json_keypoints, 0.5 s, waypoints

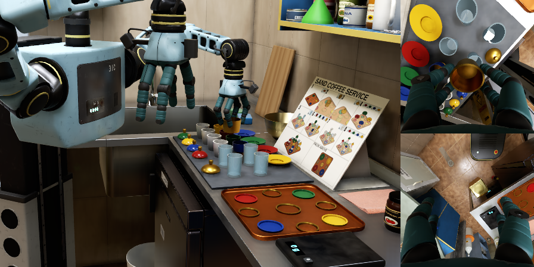R 422 -266 335, 0 0 -100, 0 100 0, 112, tips 19 -66 131, 19 66 131, -19 66 131, -19 -66 131. L 337 397 155, 1 0 -100, -37 -93 0, 42, tips 19 29 131, 19 -30 131, -19 -29 131, -19 28 131. Base. Camera 786 -1048 526, -34 90 -27, 93 37 3
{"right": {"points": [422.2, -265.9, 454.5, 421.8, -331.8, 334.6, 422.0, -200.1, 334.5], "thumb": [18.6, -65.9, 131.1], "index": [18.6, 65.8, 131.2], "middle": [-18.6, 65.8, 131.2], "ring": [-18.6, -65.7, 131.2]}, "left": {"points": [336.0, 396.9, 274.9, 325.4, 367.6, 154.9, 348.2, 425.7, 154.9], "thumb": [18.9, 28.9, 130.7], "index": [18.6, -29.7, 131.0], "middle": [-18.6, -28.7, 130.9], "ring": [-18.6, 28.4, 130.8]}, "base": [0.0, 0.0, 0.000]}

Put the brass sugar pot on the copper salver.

{"right": {"points": [423.6, -266.0, 454.0, 423.3, -332.0, 334.0, 423.4, -200.3, 333.9], "thumb": [18.6, -65.8, 131.2], "index": [18.6, 65.7, 131.2], "middle": [-18.6, 65.7, 131.2]}, "left": {"points": [458.7, 263.8, 257.3, 450.4, 241.2, 137.3, 467.7, 285.3, 137.2], "thumb": [18.6, 21.5, 128.6], "index": [18.6, -16.8, 128.4], "middle": [-18.6, -16.0, 128.2], "ring": [-18.6, 16.5, 128.1]}, "base": [0.0, -0.1, 0.000]}
